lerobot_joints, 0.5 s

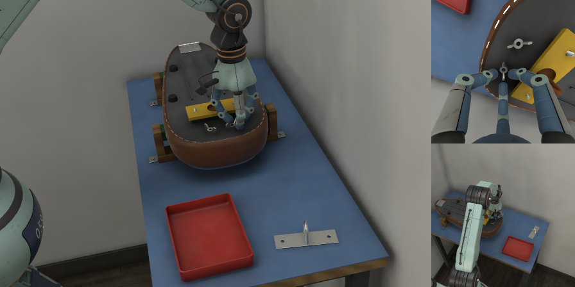R joints -12 35 92 -2 45 -75, 518 113 127, 0 0 -100, 4 100 0, 21, tips 0 -19 146, 16 10 146, -15 9 146. Torso joints 276. Base. Camera 342 -882 767, 10 82 -57, 98 -19 -10
{"j1.pos": -11.9, "j2.pos": 34.6, "j3.pos": 92.1, "j4.pos": -2.0, "j5.pos": 45.3, "j6.pos": -74.6, "grip.pos": 15, "thumb_x.pos": 0.0, "thumb_y.pos": -19.1, "thumb_z.pos": 146.5, "index_x.pos": 16.1, "index_y.pos": 9.6, "index_z.pos": 146.4, "middle_x.pos": -15.0, "middle_y.pos": 8.9, "middle_z.pos": 146.0, "t1.pos": 276.1, "forward.pos": 0.0, "left.pos": 0.0, "turn_left.pos": 0.0}

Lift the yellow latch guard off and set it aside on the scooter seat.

{"j1.pos": -12.0, "j2.pos": 32.9, "j3.pos": 91.7, "j4.pos": -2.0, "j5.pos": 47.5, "j6.pos": -74.6, "grip.pos": 14, "thumb_x.pos": 0.0, "thumb_y.pos": -18.1, "thumb_z.pos": 146.6, "index_x.pos": 16.9, "index_y.pos": 9.5, "index_z.pos": 146.1, "middle_x.pos": -15.4, "middle_y.pos": 9.2, "middle_z.pos": 146.1, "t1.pos": 276.1, "forward.pos": 0.2, "left.pos": 0.0, "turn_left.pos": 0.0}
